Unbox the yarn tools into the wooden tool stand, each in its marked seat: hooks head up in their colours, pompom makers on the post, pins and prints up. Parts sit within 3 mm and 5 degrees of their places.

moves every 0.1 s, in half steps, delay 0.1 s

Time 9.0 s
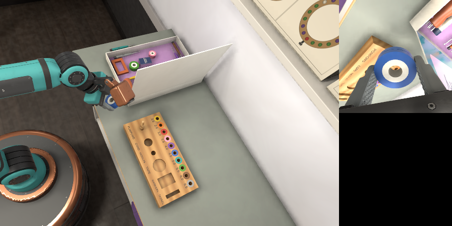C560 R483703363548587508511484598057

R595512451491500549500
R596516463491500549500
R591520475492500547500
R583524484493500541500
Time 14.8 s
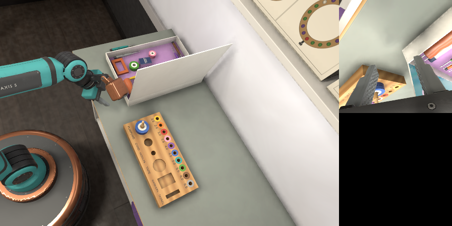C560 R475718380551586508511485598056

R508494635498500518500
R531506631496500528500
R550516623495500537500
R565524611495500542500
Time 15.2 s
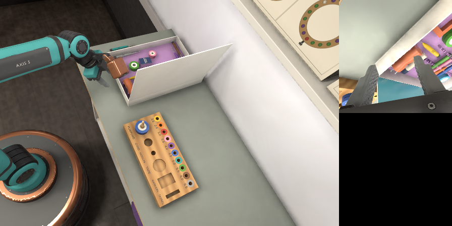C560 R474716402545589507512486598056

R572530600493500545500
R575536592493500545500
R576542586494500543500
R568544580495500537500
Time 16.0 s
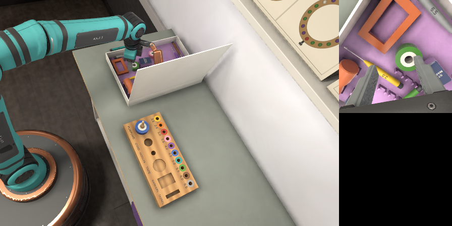C560 R495729433502600500515499599056

hold
hold
hold
hold
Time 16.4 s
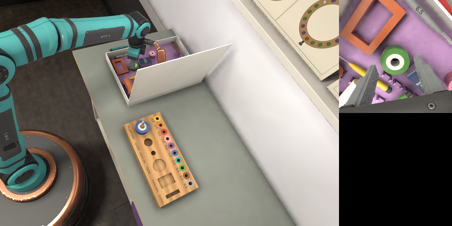C560 R497731437500600500515500599056

hold
hold
R499498497
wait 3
R499510497
R501524498
R501534498
R501534498
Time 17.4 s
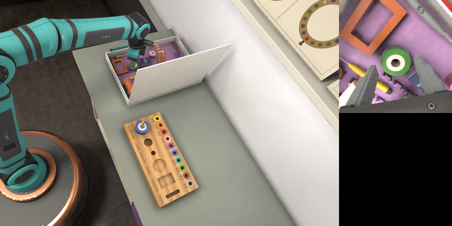C560 R497732437500600500515500599056

R499526497
R498516499
hold
R498500499500500500460
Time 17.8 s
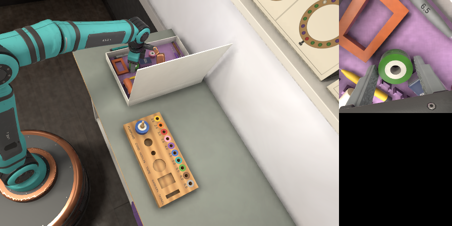C560 R498738437500600500515500599056

R498498499500500500460
R499496497500500500460
R498496499500500500490
R498492499500500500490
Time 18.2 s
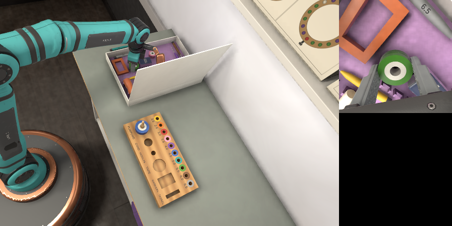C560 R498738437500600500515500599047

R498476499500500500490
R494456494501500498500
R473438479503500488500
R449430461505500477500
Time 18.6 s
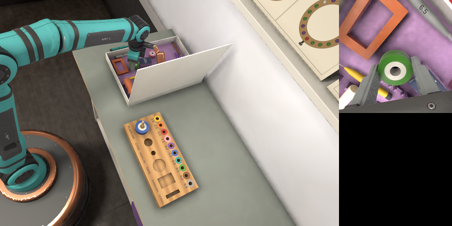C560 R497734437501600500515500599047

R425430439507500467500
R418436423510500461500
R418444409509500459500
R422448399508500460500
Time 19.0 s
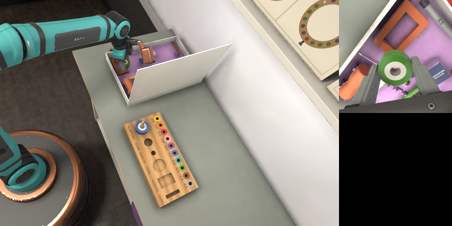C560 R486723427520598505515492599047

R430452390507500462500
R438454381508500465500
R453458371507500469500
R468460367505500473500
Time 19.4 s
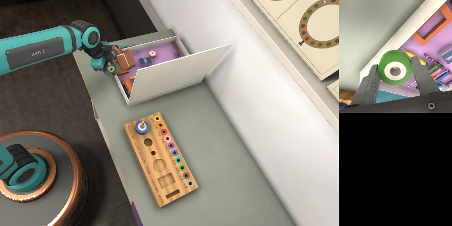C560 R474715408541591510512484598047

R489464363503500481500
R506466362
R526472368499500497500
R543478376499500506500
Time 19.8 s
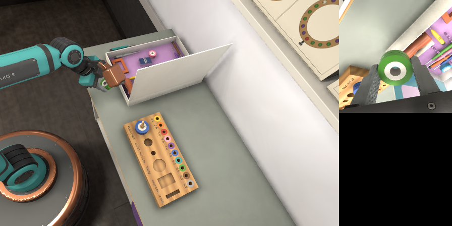C560 R473709385550586512510480598047

R558484388496500514500
R573486399493502522500
R585492409491502530500
R599496418489500536500
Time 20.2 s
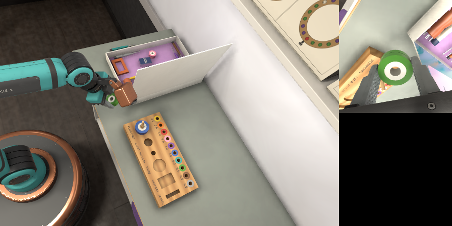C560 R483706366542590511511483598047

R606502429490500543500
R608506440488500545500
R601510455488500545500
R587514470491500541500
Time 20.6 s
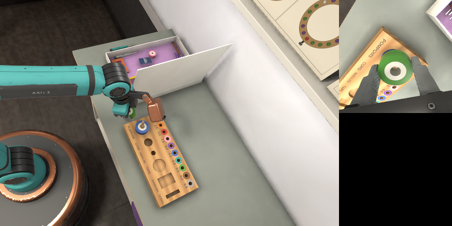C560 R500707355519598505514492599047

R566520482491500532500
R542528489495500523500
R522526495497500512500
R508516498
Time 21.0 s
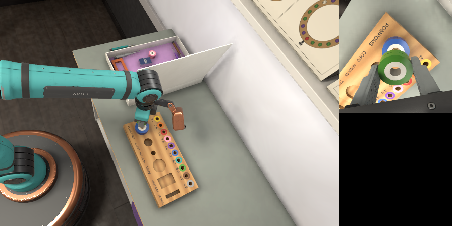C560 R511711352501600500515499599047

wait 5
R497498501
hold
hold
R499500502
